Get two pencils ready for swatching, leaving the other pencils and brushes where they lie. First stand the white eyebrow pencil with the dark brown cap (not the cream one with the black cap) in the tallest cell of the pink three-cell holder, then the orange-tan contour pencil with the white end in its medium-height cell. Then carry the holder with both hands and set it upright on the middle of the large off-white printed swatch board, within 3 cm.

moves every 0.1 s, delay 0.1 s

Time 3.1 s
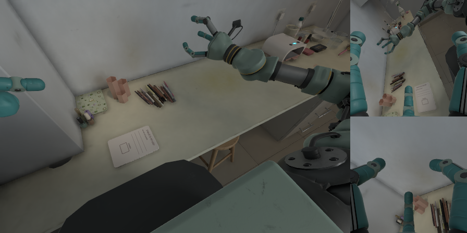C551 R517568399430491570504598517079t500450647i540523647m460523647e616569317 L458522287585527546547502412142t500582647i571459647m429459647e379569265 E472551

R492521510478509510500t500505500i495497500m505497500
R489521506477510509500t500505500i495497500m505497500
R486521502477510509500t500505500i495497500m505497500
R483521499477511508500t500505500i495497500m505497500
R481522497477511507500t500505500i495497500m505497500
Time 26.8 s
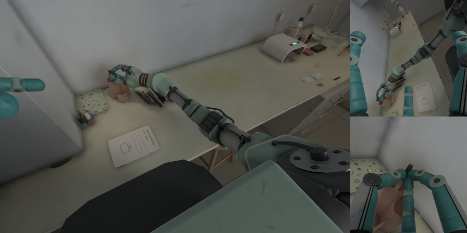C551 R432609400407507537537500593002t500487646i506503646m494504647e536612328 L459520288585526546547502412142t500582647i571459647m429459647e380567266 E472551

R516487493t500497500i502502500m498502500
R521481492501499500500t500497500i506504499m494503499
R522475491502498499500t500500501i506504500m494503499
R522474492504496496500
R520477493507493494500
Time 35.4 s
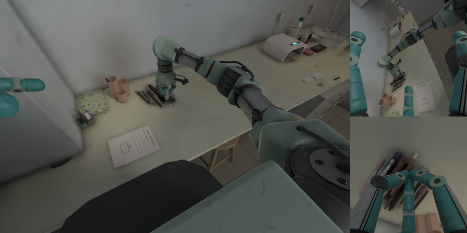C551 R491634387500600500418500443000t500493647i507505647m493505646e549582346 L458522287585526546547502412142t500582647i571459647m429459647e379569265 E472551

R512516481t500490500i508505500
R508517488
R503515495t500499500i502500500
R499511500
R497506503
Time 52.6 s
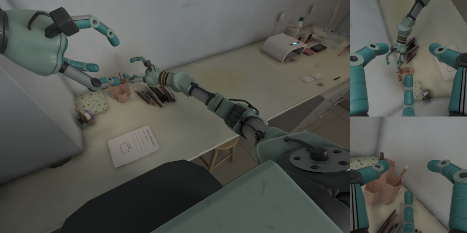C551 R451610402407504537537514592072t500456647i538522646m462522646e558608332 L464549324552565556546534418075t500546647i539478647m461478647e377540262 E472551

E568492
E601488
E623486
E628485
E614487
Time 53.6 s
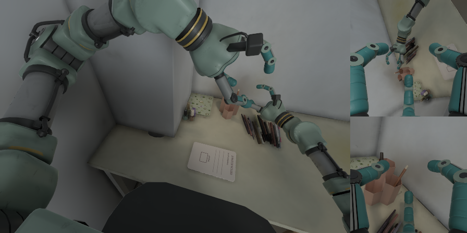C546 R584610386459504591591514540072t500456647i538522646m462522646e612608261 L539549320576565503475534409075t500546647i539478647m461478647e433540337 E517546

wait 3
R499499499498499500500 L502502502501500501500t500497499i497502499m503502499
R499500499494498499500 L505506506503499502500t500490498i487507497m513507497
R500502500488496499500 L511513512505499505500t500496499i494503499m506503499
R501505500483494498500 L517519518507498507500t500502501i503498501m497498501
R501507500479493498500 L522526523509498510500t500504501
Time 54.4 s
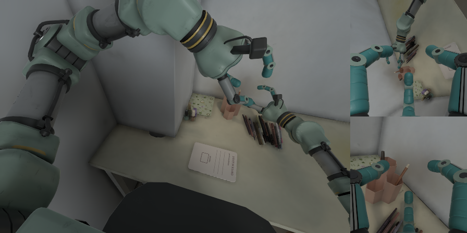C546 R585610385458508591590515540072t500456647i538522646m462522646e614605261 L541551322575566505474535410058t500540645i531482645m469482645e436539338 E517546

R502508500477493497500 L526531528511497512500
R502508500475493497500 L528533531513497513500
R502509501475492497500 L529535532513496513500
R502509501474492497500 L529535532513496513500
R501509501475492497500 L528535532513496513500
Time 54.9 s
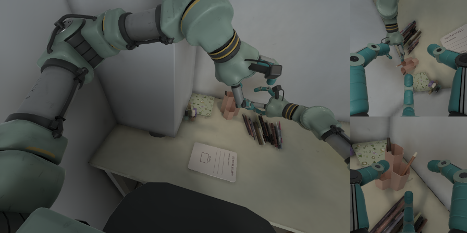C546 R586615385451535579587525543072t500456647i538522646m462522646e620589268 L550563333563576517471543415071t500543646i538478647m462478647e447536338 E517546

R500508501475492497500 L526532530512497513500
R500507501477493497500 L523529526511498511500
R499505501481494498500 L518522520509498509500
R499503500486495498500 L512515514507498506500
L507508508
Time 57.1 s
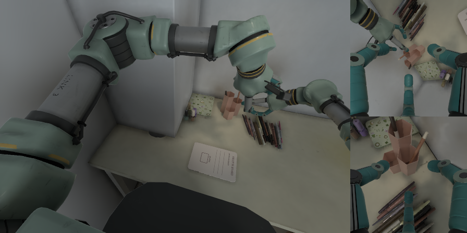C546 R586620385444564552583539541072t500456647i538522646m462522646e610576284 L562579347547581534466552422071t500543646i538478647m462478647e465534336 E517546

Le500465490
Le502460487
Le504458484
Le506459482
Le508460480
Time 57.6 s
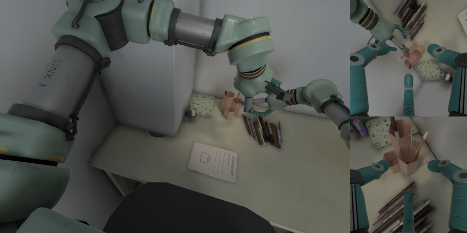C546 R586620385444564552583539541072t500456647i538522646m462522646e610576284 L563579347547581535466553422071t500543646i538478647m462478647e465521333 E517546

Le510462479
Le509471482
hold
hold
hold
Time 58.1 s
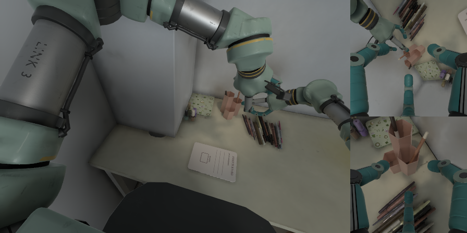C546 R586620385444564552583539541072t500456647i538522646m462522646e610576284 L562578347547581535466553422071t500543646i538478647m462478647e468507325 E517546

hold
hold
L499504505501500501500
L499509513502499503500
L498520526504497505500
L498528537506495507500
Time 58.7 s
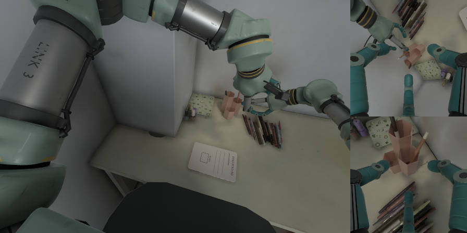C546 R586620385444564552583539541072t500456647i538522646m462522646e610576284 L563580350545582536465553422071t500543646i538478647m462478647e469507325 E517546

L498534546508494509500
L499537550508493510500
L499538552509493510500
L499539552509493510500
R497500500 L499538551509494510500
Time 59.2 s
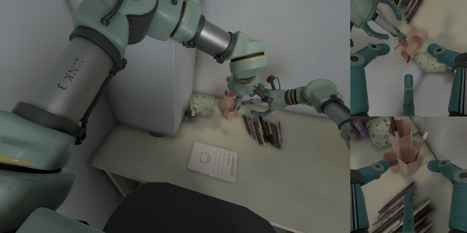C546 R586620385444564552583539541072t500456647i538522646m462522646e610576284 L562594368532583547465556425071t500543646i538478647m462478647e478516326 E517546

R495502502 L499538550509494509500e531549504
R491506505 L499537547508496508500e525556506
R489509508 L498536542506498506500e518558507
R486512509 L497534535504501504500e513555507
R485513510 L498531528502504502500
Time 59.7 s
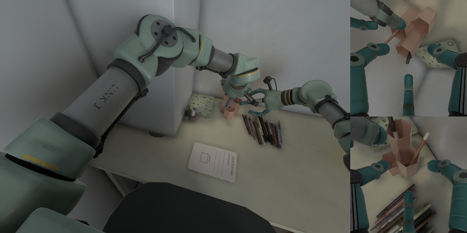C546 R584623388444564552583539541072t500456647i538522646m462522646e607577286 L562609388519581556463559428071t500543646i538478647m462478647e489533328 E517546

R486512509 L500528523501506501500
R487511508 L502525519501507500500
R489509507501500499500 L503521515501506499500
R490508505 L503516511501505499500
R492505503 L502511507
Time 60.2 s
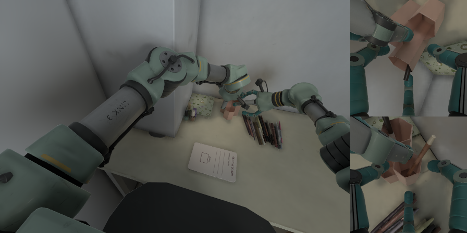C546 R580628392444564552583538541072t500456647i538522646m462522646e598578292 L563620396522580556457559432071t500543646i538478647m462478647e492548329 E517546

R493502501 L501507504
R495500499 L500503501
hold
hold
hold
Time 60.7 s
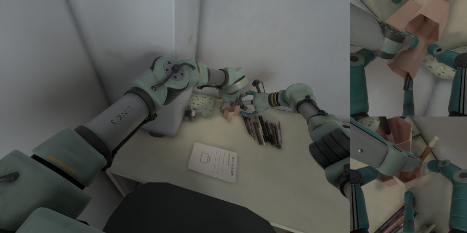C546 R578630393444564553583538542072t500456647i538522646m462522646e593578294 L564623398524580555456560433071t500543646i538478647m462478647e493553328 E517546

hold
hold
hold
L497498497
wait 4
Rt500507500i494497500m505497500 Lt500494500i494503500m506503500
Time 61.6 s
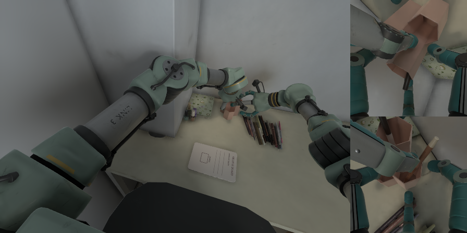C546 R578630393444564553583538542072t500456647i538522646m462522646e593578295 L564623398524580555456560433071t500543646i538478647m462478647e493553329 E517546

R497497495t500512500i490494500m510494500 Lt500488500i489506500m511506500
Rt500512500i490494500m510494500 Lt500488500i489506500m511506500
Rt500501500i497498500m503498500 Lt500498500i497502499m503502499
Rt500503499i496498499m504498499 Lt500497499i494504498m506504498
Rt500507497i492495497m508495497 Lt500493497i490506496m510506496
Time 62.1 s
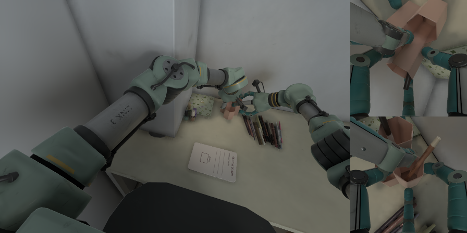C546 R578630393444564553583538541054t500465647i530518647m470518646e594578294 L564623398524580555456560433052t500534647i530483647m470483647e493553329 E517546

Rt500508498i491495497m509495497 Lt500493498m510505497
Rt500508498i491494497m509495498 Li491504497
hold
Rm506496499 Lm509504498
hold
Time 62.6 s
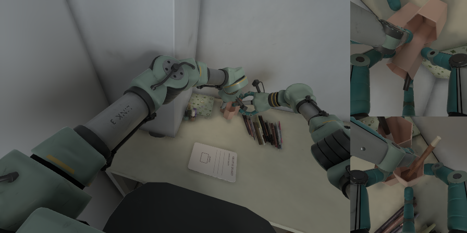C546 R578630393445564553583538541049t500467646i528517646m473516645e594578294 L564623398524580555456560433049t500532646i529484646m471484646e493553329 E517546

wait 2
R498497496 L498498498
R498495496 L498496497
R498493494 L498493495500499500500
R498489492500499501500i492492497 L498490493
R498485488500497501500 L498487488500497500500
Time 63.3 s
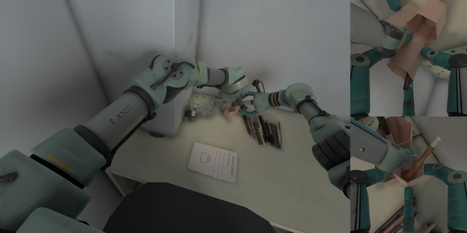C546 R578629393445565552583538541048t500467646i528517646m473516645e595578293 L564623398524580555456560433049t500532646i529484646m472484646e493552329 E517546

R498482483500495500500 L497484483500496500500
R497482477500494500500 L496483475500494500500
R495482471501492500500 L494484468500492499500
R492485464501491501500e532500477 L491487460500491499500
R488488458500489501500e531501474 L487490454500490500500
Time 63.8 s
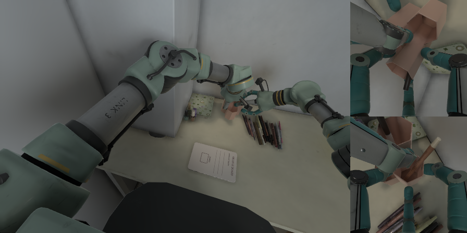C546 R575622392441565549580538547048t500467646i528517646m474515645e603576293 L561615396520580557460559430049t500532646i529484646m472484646e489541333 E517546

R485491454500489501500t500508498i493491497m504498499 L484492450500489500500
R482493452500489501500 L481494447500489500500
R479495451500490501500 L478496447500490500500
R476496451500491501500 L475497447500492500500i490503498m508503498
R472497451500493501500 L472498448499493500500
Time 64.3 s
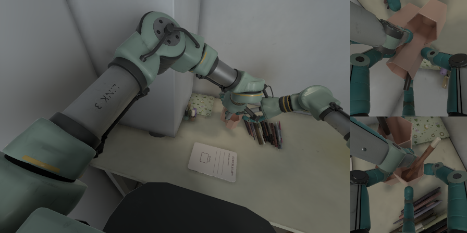C546 R572621370435564541573538557048t500468646i528517646m474516645e618579276 L557614373512580559469560426049t500532646i529484646m472484646e490531327 E517546

R469498451500494501500 L469499450499495500500
R467498451500495501500 L467500451499496500500
R466499452500496501500 L466500451500497500500
R466499452500497501500 L466500452500497500500
R466500453500497501500 L467501452500497500500
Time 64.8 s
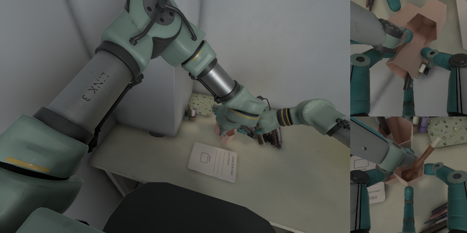C546 R561621352432564536569538562048t500468646i528517646m474516645e626580265 L546614353508580560474559424049t500532646i529484646m472484646e488521325 E517546

R469501454500497501500 L469502454500497500500
R472502457i494491497m503498499 L472504457
R477504463 L477505463
R481505469 L482506470
R487504477t500508497i493490497m502498499 L487506478i489504497m509502498
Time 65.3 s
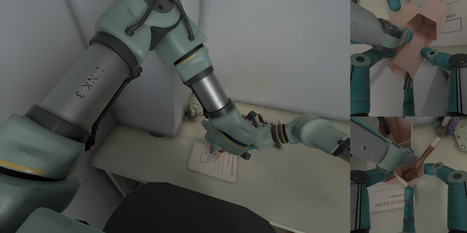C546 R550622335431564534567538564048t500468646i529517646m474516645e630581257 L535615336507580560476560423049t500532646i529484646m472484646e488517323 E517546

R491503484500499500500 L491505485
hold
L497501496
R498499497
hold
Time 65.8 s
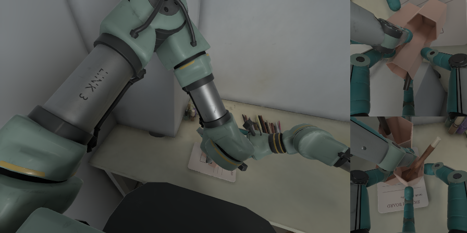C546 R547624329431564534567538564048t500468646i529517646m474516645e631582255 L532617330506580560477560423049t500531646i529484646m472484646e490518322 E517546

hold
hold
R499500499 L499501500
R499502499m501499500 L499503500
R499504500 L499506501
R499506500 L499507501
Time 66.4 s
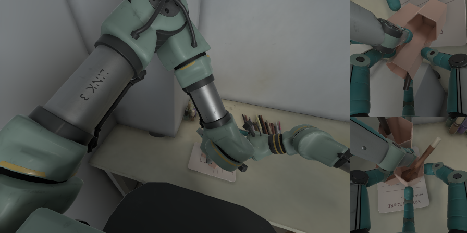C546 R547625329431564534567538564048t500468646i529517646m474516645e631582254 L532618330506580560477559423049t500531646i529484646m472484646e490518322 E517546

R499507500 L499508501
R499506500 L499507501
R499505500 L499506501i488503497m508503498
R499503499 L499504500
L499503500500499499500
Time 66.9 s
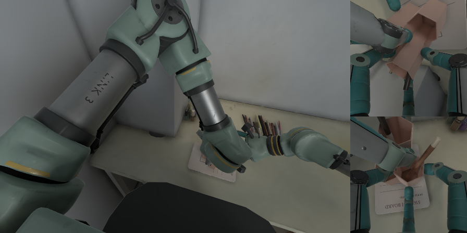C546 R547628330431564534567538564048t500468646i529517646m474516645e630583254 L532621330506580560477559423049t500531646i529484646m472484646e491521323 E517546

R499500498
hold
L499500500500500500500
hold
R499499499
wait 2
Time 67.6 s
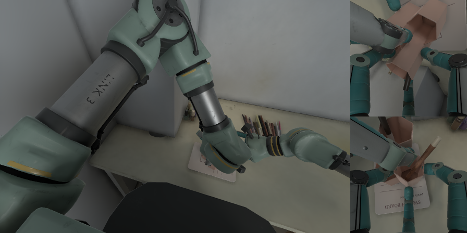C546 R547628330431564534567538564048t500468646i529517646m474516645e630584254 L532622330506580560477559423049t500531646i529483646m472484646e492521323 E517546

R498500499500500500500t500504499i496495499m501500500 Lt500498500i494502499m505501499
Rt500501500i499500500m500500501 Lt500501500i500501500m501500500
Rt500498500i501501500m499501500 Lt500502500i501499500m499499500
Rt500497500i502501500m497501500 Lt500503500i502499500m498499500
R499499499t500496500i503501500m496502500 Lt500504500i503498500m497498500
R499498499t500492500i507503500m492504500 Lt500508500i507496500m493496500e498504503
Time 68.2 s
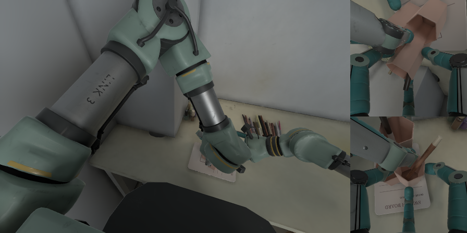C546 R547628330431564533567538564052t500466646i531519647m473516645e630584254 L532622331506580560477559423053t500533646i531482647m469483647e492521323 E517546

Rt500489500i510504500m489506501 Lt500511501i509495500m491494500
Ri507503500 Lm493496500
hold
Rm497501500 Lt500502500
hold
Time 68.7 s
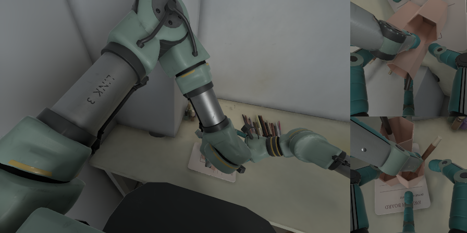C546 R547628329431564534567538564076t500454646i540523647m460523646e630584254 L532622330506580560477559423075t500546647i540477647m460477647e491522324 E517546

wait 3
R499498499 L499498499
R501497498 L499496497
R504494497 L498493495
R508490495 L498488491
R512485492 L497482487
R518480490 L496475482
R522474487 L494467480
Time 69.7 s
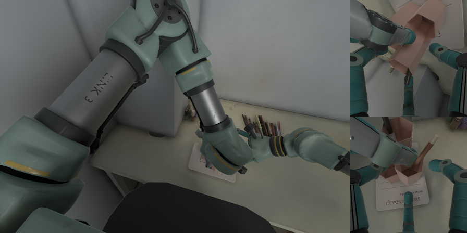C546 R549626328431564534567538564076t500454646i540523647m460523646e632583252 L531619328506580560477559423076t500546647i540477647m460477647e491520323 E517546

R526468486 L490461480
R527464486 L486456483
R526462486 L483455486
R522465488 L483459489
R516471490 L485467492
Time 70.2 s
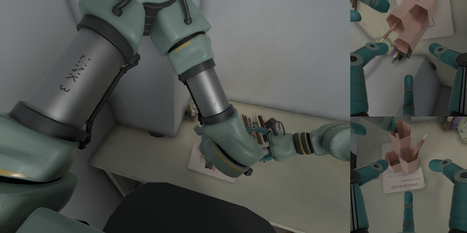C546 R559615324431564534567538564076t500454646i540523647m460523646e637575244 L528605322506580560477560423076t500546647i540477647m460477647e487508319 E517546

R510480493 L489478495
R505489496 L494487497
hold
hold
hold
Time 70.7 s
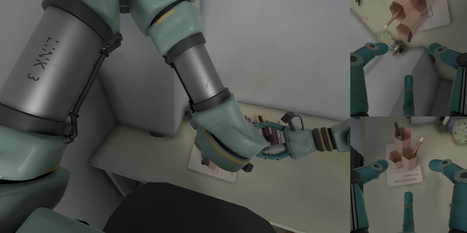C546 R564608321431564534567538564076t500454646i540523647m460523646e640570240 L525596320506580560477559423076t500546647i540477647m460477647e481501317 E517546

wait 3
R499499500 L499500500
L500500501
hold
R499499500 L499499500
hold
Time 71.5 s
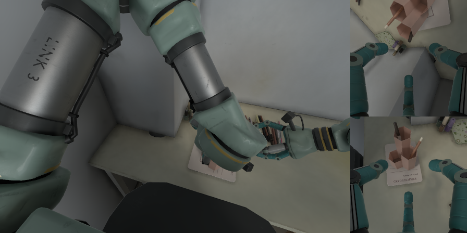C546 R564608321431564534567538564076t500454646i540523647m460523646e639570240 L525596320506580560477559423076t500546647i540477647m460477647e481501316 E517546

hold
hold
hold
hold
hold
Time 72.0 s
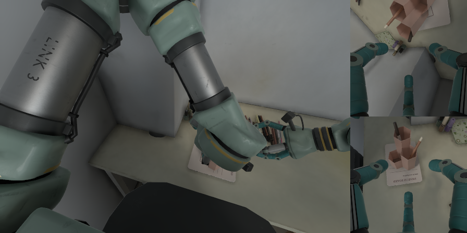C546 R564608321431564534567538564076t500454646i540523647m460523646e639570240 L525596320506580560477559423076t500546647i540477647m460477647e481501316 E517546

hold
hold
hold
hold
hold
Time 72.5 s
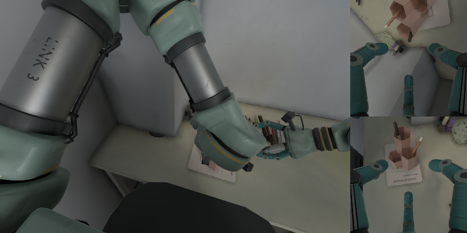C546 R564608321431564534567538564076t500454646i540523647m460523646e639570240 L525596320506580560477559423076t500546647i540477647m460477647e481501316 E517546

done
